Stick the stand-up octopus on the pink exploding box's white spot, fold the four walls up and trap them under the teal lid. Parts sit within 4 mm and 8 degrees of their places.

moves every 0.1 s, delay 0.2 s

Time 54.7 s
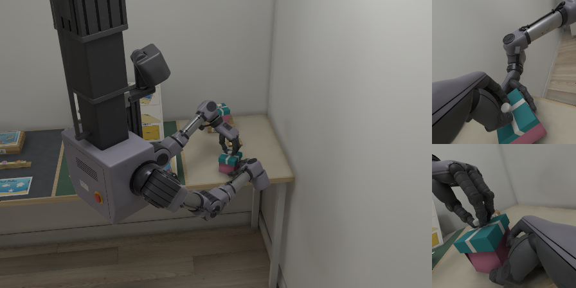C533 R520842720427550547547486587046t515506624i522541563m505593626r489538558l473535554e489811618 L516822723508600497413509548014t515470624i522439626m505442625r488457555l472460551e440798683

Ri500502501m500491499 Lt501486496i499507497m500505497
Rm500491499l500502502 Lm500505498
Rl500500502
hold
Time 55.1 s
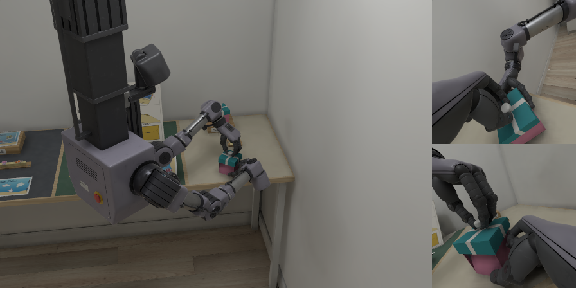C533 R520842720427550547547486587045t513506624i522542564m505589625r489538558l473537554e489812618 L516823722504600498412505548014t515470624i522439625m505442625r488457555l472460551e441797682

hold
hold
L501500501
hold
hold
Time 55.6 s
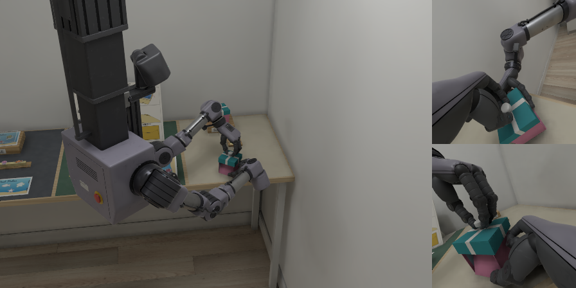C533 R520842720428550547547486587045t513505624i522543564m505587625r489538558l473537556e489812618 L516823722504600498412505548014t515470624i522439625m505442625r488457555l472460551e441797683

hold
Rt499490500i500497499m500509500l500498498
Rt499491500
Rt499491500i500497499m500509500
Rt499491499i500498499m500509500l500499498
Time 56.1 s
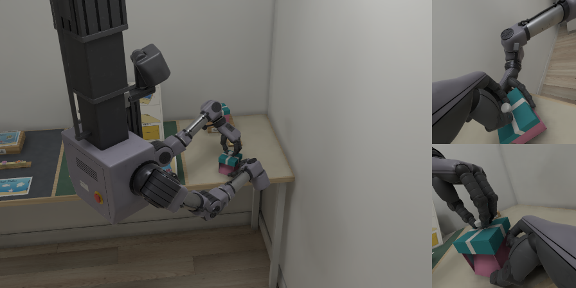C533 R520842720427550547547486587054t512498624i522541564m505593625r489538558l473536555e489812618 L516823723505600499412505548014t515470624i522439625m505442625r488457555l472460551e441797683

Rt498490498i500500499m500509499
Rt498489497i500502500m500509499l500500499
Rt498488495i500503501m500506499l500502501
Rt498488494i500503501m500504500
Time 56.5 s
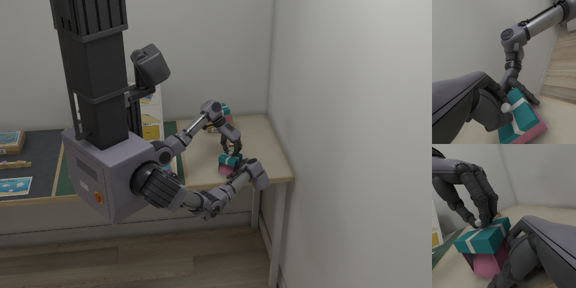C533 R520842720427550547547486587068t511488623i522540563m505603625r489538558l473535553e489811618 L516823723505600498412505548014t515470624i522439625m505442625r488457555l472460551e441797683

Rt499489495i500503502l500502502
Rt500499499m500502500l500501502
Rt500503502i500500501m500502501l500500503
Rt500501501i500497500l500499502
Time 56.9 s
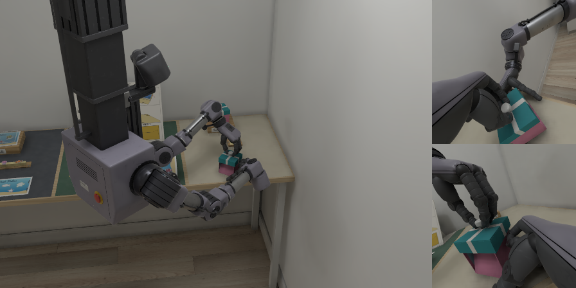C533 R520842720427550547547486587083t510478618i522544565m505608624r489538558l473537554e489812618 L516823723505600499412505548014t515470624i522439625m505442625r488457555l472460551e441797683

R501500499t500502501i500497499m500501500l500498501
R509500494t500499500i500497499l500498499
R519500489i500498498l500499498
R526499485t500498499i500500499l500500497
